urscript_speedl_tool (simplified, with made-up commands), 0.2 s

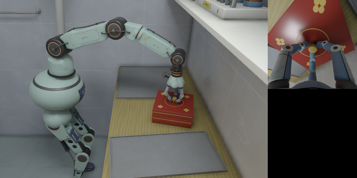R 234 664 1051, 1 100 0, 99 -1 16, 27, tips 0 -21 146, 18 12 147, -19 11 147. Base. Camera 773, 0 50 87, 100 -1 0

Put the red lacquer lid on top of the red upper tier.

speedl(in_tool([-0.001, 0.002, -0.002, 0.00, 0.00, 0.00]), a=5)
rq_move(177)
set_thumb([0.000, -0.009, 0.000])
set_index([0.012, 0.003, -0.006])
set_middle([-0.015, 0.009, -0.005])
set_base([0.000, 0.000, 0.00])
